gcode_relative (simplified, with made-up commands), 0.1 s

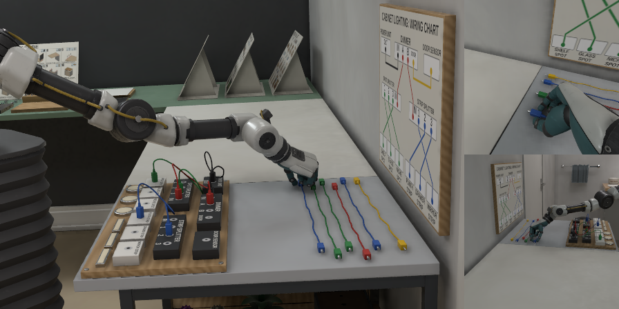R 695 -452 834, 37 38 -85, 72 -70 0, 7, tips 16 30 124, 16 60 125, 7 44 74, -10 40 66, -21 39 59. Base. Camera -597 -1567 1363, 66 71 -25, 72 -69 -6

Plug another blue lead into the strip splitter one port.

G91 G1 X0.0 Y0.0 Z0.0 A0.0 B0.0 C0.0 S1.5
M100 (thumb) 0.0 1.0 0.1
M100 (index) 0.4 -1.2 0.1
